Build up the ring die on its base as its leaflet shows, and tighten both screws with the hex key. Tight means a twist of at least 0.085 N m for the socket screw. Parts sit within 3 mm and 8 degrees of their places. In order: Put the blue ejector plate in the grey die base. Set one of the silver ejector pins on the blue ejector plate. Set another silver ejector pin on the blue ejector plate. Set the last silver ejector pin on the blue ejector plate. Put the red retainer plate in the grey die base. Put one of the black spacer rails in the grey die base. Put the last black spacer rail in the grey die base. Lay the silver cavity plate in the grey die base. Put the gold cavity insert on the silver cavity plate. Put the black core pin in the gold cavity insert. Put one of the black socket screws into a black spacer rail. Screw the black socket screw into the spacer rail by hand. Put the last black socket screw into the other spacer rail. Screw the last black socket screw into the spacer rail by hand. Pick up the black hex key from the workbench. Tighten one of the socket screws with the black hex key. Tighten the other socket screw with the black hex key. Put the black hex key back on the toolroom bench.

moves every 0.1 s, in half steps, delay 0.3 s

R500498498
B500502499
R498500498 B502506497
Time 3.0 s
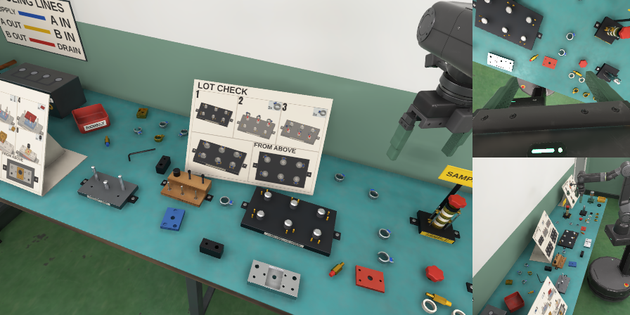C542 R596590359500600500599500515110e566505275

B504513494
B506520491
B507526489
B509531486
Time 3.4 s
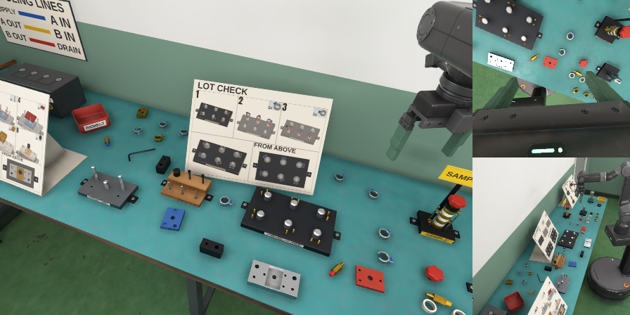C542 R595590359500600500599500515110e565505276

B511537483
B512543481
B513548479
B515552476
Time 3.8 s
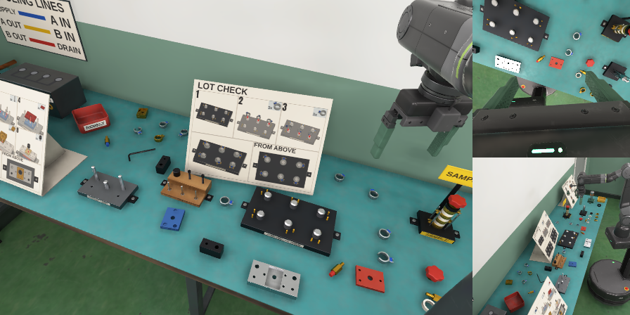C542 R587590359500600500599500511110e555505277

B517555474
B518559473
B519563472
B520565470
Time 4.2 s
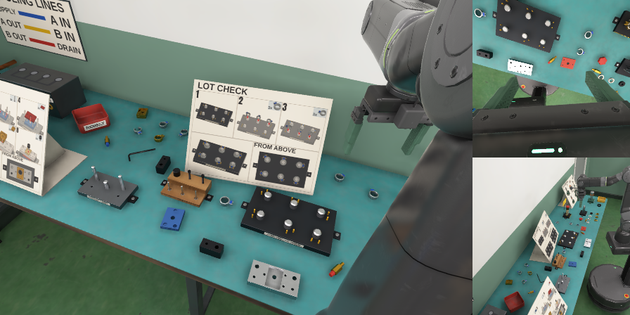C542 R575590360500600500600500505110e537505280

B520567469
B520568469
B521569469
B521569469
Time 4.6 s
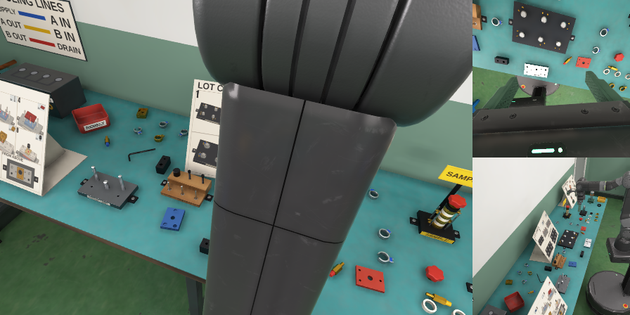C542 R555590364500600500600500495110e513505287

B521569469
B521568469
B520566469
B519564471
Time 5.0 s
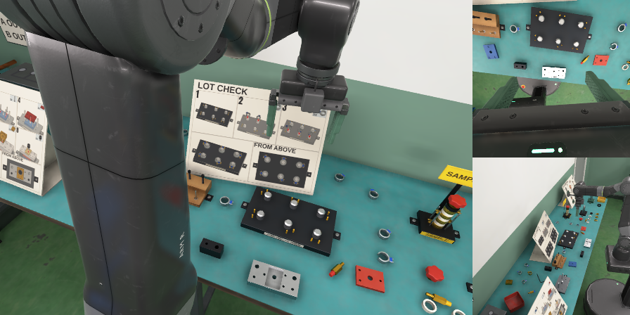C542 R536590370500600500599500486110e487505297

B518561472
B517558474
B516554476
B515549478
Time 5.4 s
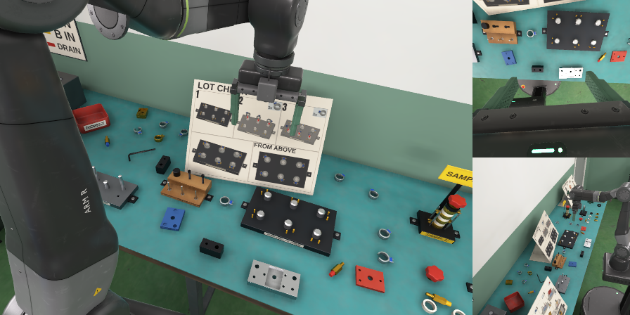C542 R519590377500600500597500477110e463505309

B513545479
B511540481
B510534484
B508528488
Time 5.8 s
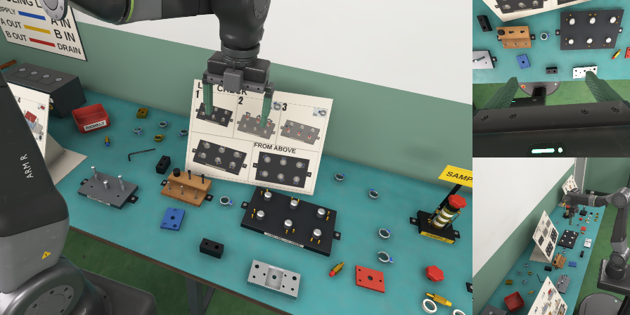C542 R505590383500600500595500470110e444505320

B506522490
B504516493
B503510496
hold
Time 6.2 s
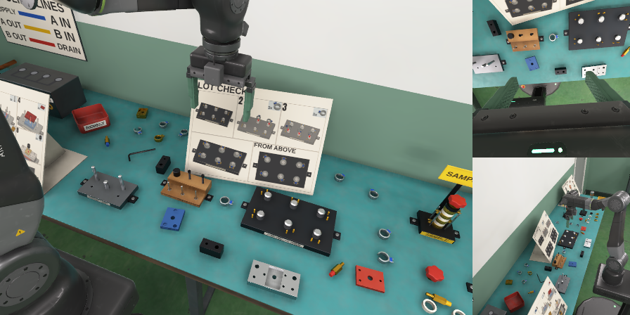C542 R497590388500600500594500465110e432505328

hold
hold
hold
hold
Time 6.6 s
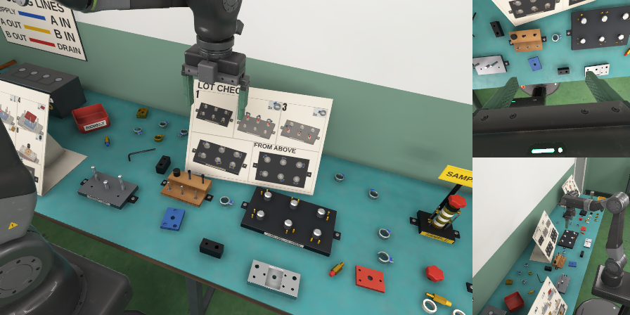C542 R495590389500600500593500464110e428505331

R488522495500498500460
R474548488500494500460
R462574483500492500460
R454592480500492500466
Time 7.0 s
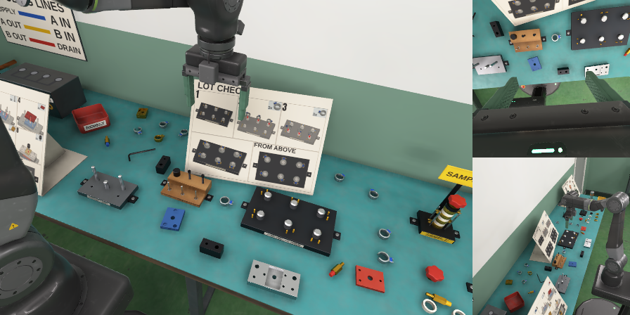C542 R495591389500600500594500465110e428505331

R451602478500490500500
R449604479502488499500
R448604477502488499500
R448606477500490500500
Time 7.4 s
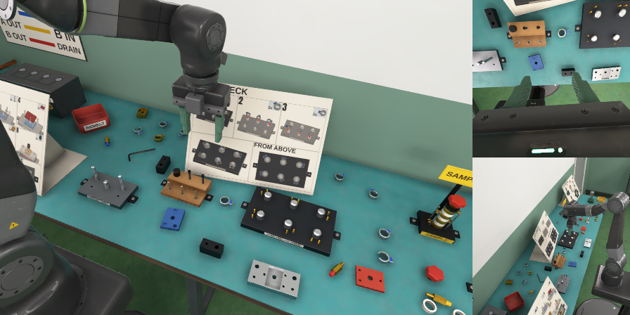C542 R488606386500600500595500469066e427505331

R449606479500490500500
R453604479500490500500
R461592481500492500500
R470582486500494500500
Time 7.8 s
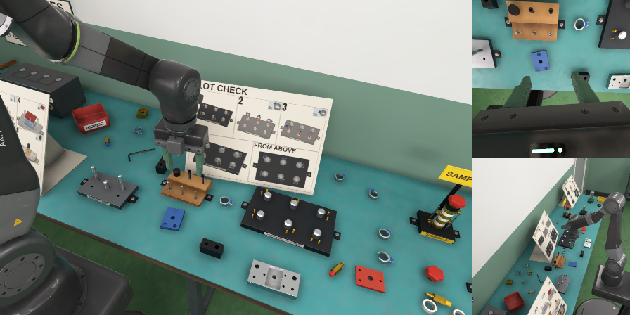C542 R476632380500600500598500478066e429506336

R480576492502496499500
R489570496
R496558497
R499544498
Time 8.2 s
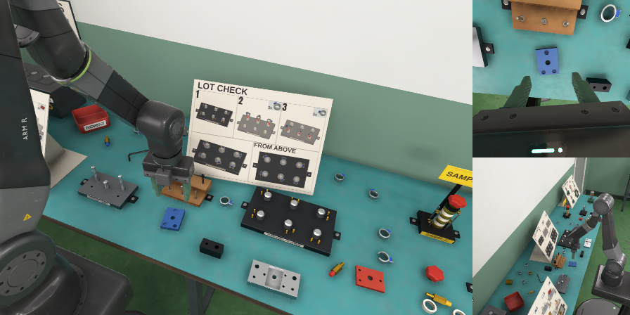C542 R468653377500600499599500484066e434511349

R499524498
hold
hold
hold
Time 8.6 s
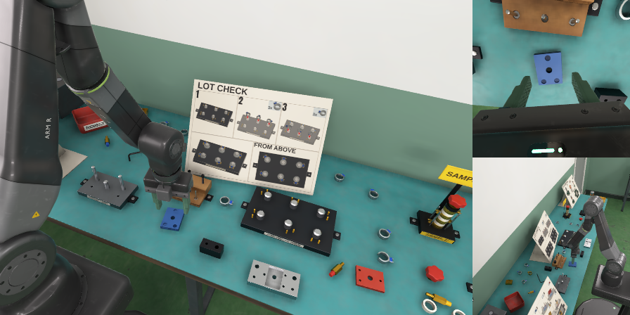C542 R467664377500600500599500484066e440518361

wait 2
R497500499
R497504499
R496508500500498500500
R496510500
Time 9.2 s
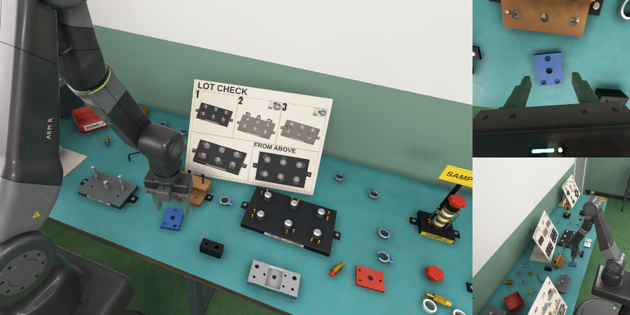C542 R467665377500600500599500484066e440519362

R496508500
R497508499
R497508499
R497510499
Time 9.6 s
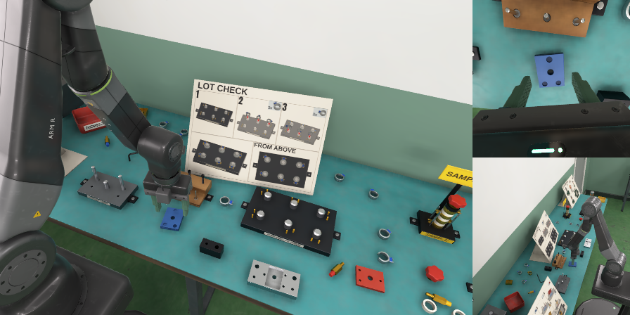C542 R467667377500600500599500485066e441520364

R499510498
R499510498
R500510500
R500510500
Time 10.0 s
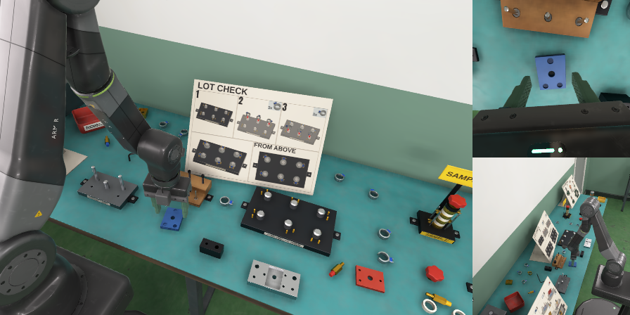C542 R466668377500600500599500485066e442521366

R499508498
R499508498
R499510498
R500510500
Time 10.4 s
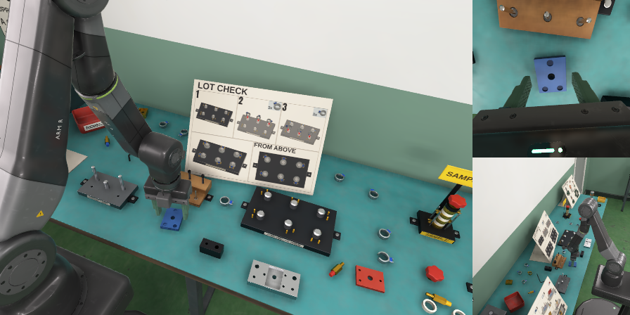C542 R466671377500600500599500485066e443523368

R499510498
R499510498
R499510498
R498508501
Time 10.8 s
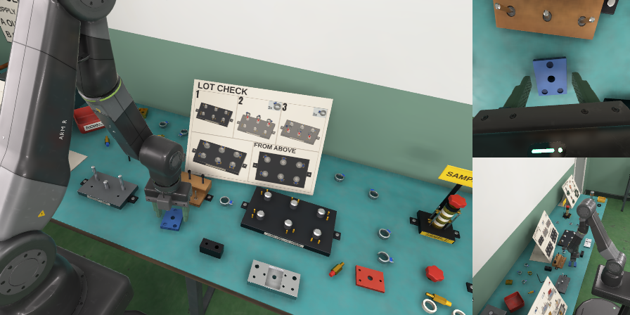C542 R466673377500600500599500485066e444525370

R497506499
hold
hold
hold
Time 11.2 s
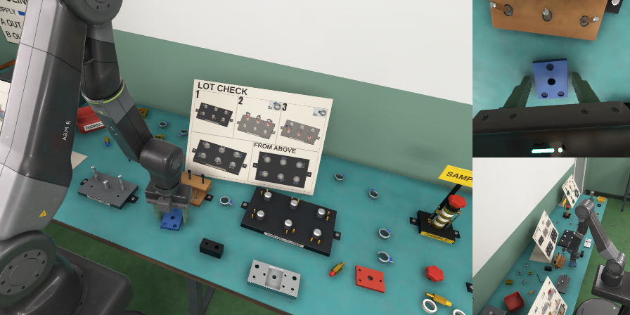C542 R466676377500600500599500485066e445527372

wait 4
R499498498500500500460
R499498498500500500460
R499500498500500500460
R499500498
R499498498500500500460
R499498498500500500490
R499498498500500500490
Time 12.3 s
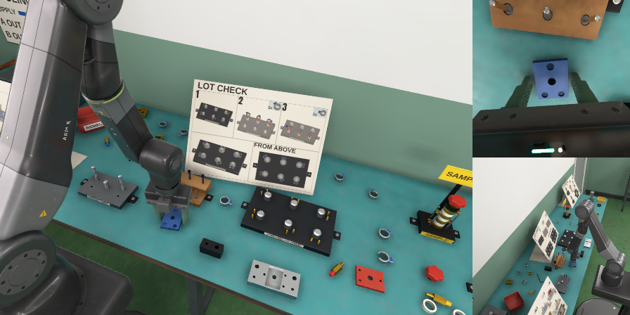C542 R466676377500600500599500485053e445527373

R499498498500500500490
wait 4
R499476498
R497452499
R494440501500496500500
R488436504500492500500
R479438508500486500500
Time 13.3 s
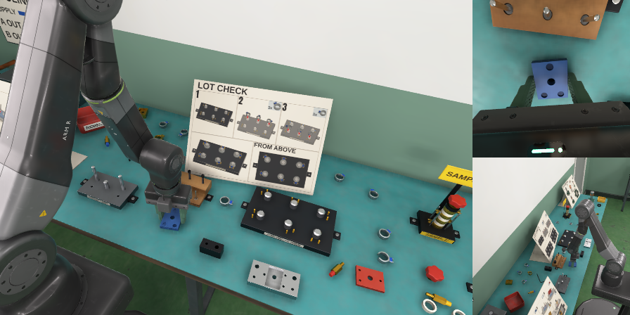C542 R466674377500600500599500485052e444526371

R469444514500478500500
R453450522500464500500
R437456530500452500500
R423468534501444502500
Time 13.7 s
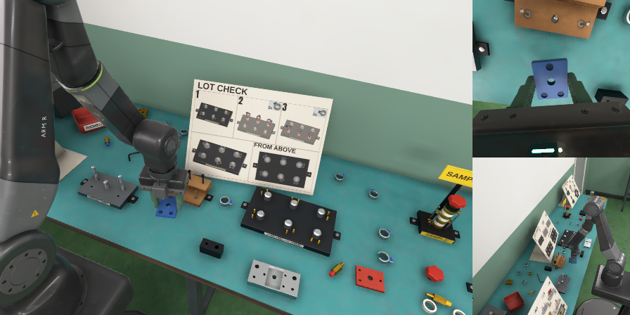C542 R464661378500600500600500491052e436516359

R416478538501440502500
R414484539501436502500
R414488539501436502500
R414490539501436502500
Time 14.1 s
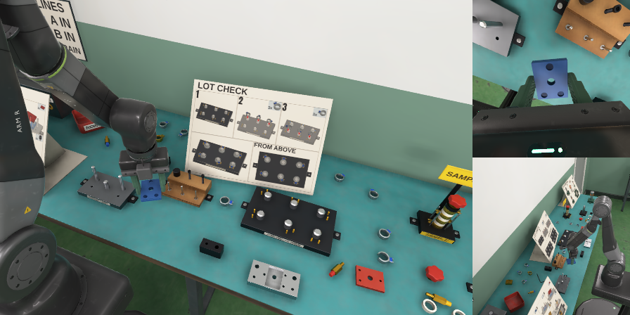C542 R451652384500600500597500525052e425511352

R414490539500436500500
R420492536500440500500
R427496532501444502500
R442504527501456502500
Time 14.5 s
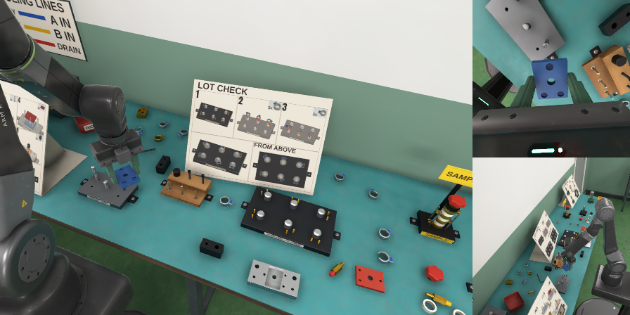C542 R434650392500600500578500562052e415510351

R460512518501470502500
R479522508
R495526503500496500500
R502520499
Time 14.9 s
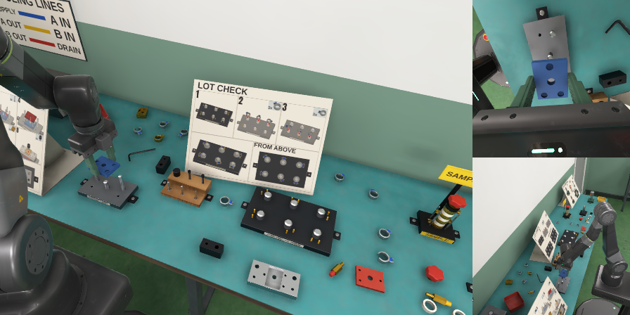C542 R416649400501600500542500591052e407511353

R502510499
hold
R501498497
R501498497
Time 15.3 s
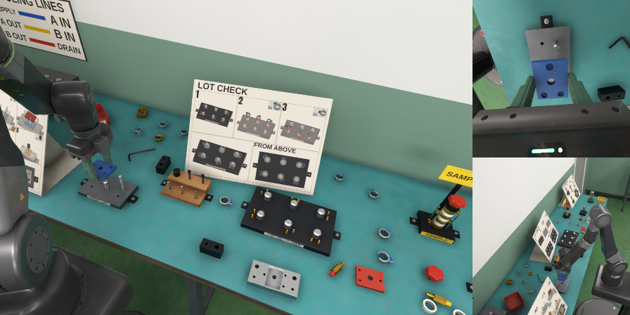C542 R414654402500600500535500594052e405514359

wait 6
R501498497
R502500495500498500500
R502502495
R501506497
R499508498
